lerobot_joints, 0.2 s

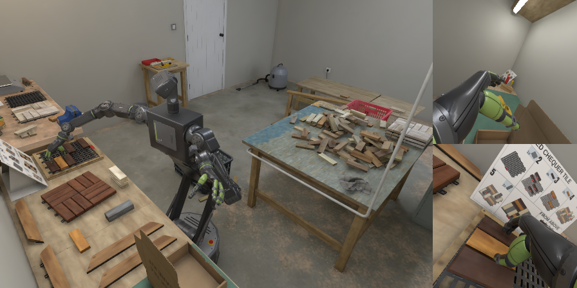R joints 35 84 -60 52 134 -34 -48, 406 -717 71, 8 -1 -100, 98 -18 8, 56, tips 15 11 124, 23 82 125, 6 82 126, -10 39 65, -21 39 58. L joints 9 42 33 143 0 -91 89, 391 499 414, 92 20 -34, 8 -94 -35, 96, tips 15 12 123, 21 -106 124, 4 -106 125, -13 -107 122, -28 -104 102. Torso joints 461. Base. Camera 971 977 1126, -68 -49 -54, -59 80 1
{"right_j1.pos": 35.4, "right_j2.pos": 84.1, "right_j3.pos": -60.2, "right_j4.pos": 51.5, "right_j5.pos": 134.3, "right_j6.pos": -33.6, "right_j7.pos": -47.5, "right_grip.pos": 58, "right_thumb_x.pos": 15.1, "right_thumb_y.pos": 11.2, "right_thumb_z.pos": 124.4, "right_index_x.pos": 23.3, "right_index_y.pos": 82.1, "right_index_z.pos": 125.5, "right_middle_x.pos": 6.3, "right_middle_y.pos": 82.3, "right_middle_z.pos": 125.6, "right_ring_x.pos": -9.7, "right_ring_y.pos": 39.4, "right_ring_z.pos": 64.6, "right_little_x.pos": -21.1, "right_little_y.pos": 38.6, "right_little_z.pos": 58.4, "left_j1.pos": 8.6, "left_j2.pos": 42.0, "left_j3.pos": 32.9, "left_j4.pos": 143.3, "left_j5.pos": 0.3, "left_j6.pos": -91.0, "left_j7.pos": 89.5, "left_grip.pos": 100, "left_thumb_x.pos": 15.1, "left_thumb_y.pos": 12.0, "left_thumb_z.pos": 123.1, "left_index_x.pos": 21.1, "left_index_y.pos": -105.7, "left_index_z.pos": 124.2, "left_middle_x.pos": 4.0, "left_middle_y.pos": -106.3, "left_middle_z.pos": 125.3, "left_ring_x.pos": -12.5, "left_ring_y.pos": -106.9, "left_ring_z.pos": 121.6, "left_little_x.pos": -28.2, "left_little_y.pos": -104.4, "left_little_z.pos": 102.2, "t1.pos": 461.2, "forward.pos": 0.0, "left.pos": 0.0, "turn_left.pos": 0.0}

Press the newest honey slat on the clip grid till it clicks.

{"right_j1.pos": 33.8, "right_j2.pos": 82.0, "right_j3.pos": -57.6, "right_j4.pos": 49.0, "right_j5.pos": 140.5, "right_j6.pos": -31.1, "right_j7.pos": -54.5, "right_grip.pos": 59, "right_thumb_x.pos": 14.5, "right_thumb_y.pos": 11.0, "right_thumb_z.pos": 124.4, "right_index_x.pos": 23.3, "right_index_y.pos": 82.3, "right_index_z.pos": 125.5, "right_middle_x.pos": 6.3, "right_middle_y.pos": 82.5, "right_middle_z.pos": 125.6, "right_ring_x.pos": -9.7, "right_ring_y.pos": 39.6, "right_ring_z.pos": 65.6, "right_little_x.pos": -21.0, "right_little_y.pos": 38.4, "right_little_z.pos": 58.7, "left_j1.pos": 8.6, "left_j2.pos": 42.0, "left_j3.pos": 32.9, "left_j4.pos": 143.3, "left_j5.pos": 0.3, "left_j6.pos": -91.0, "left_j7.pos": 89.5, "left_grip.pos": 100, "left_thumb_x.pos": 15.0, "left_thumb_y.pos": 11.9, "left_thumb_z.pos": 123.1, "left_index_x.pos": 21.1, "left_index_y.pos": -105.6, "left_index_z.pos": 124.2, "left_middle_x.pos": 4.0, "left_middle_y.pos": -106.2, "left_middle_z.pos": 125.3, "left_ring_x.pos": -12.6, "left_ring_y.pos": -106.9, "left_ring_z.pos": 121.5, "left_little_x.pos": -28.2, "left_little_y.pos": -104.4, "left_little_z.pos": 102.2, "t1.pos": 461.2, "forward.pos": 0.0, "left.pos": 0.0, "turn_left.pos": 0.0}
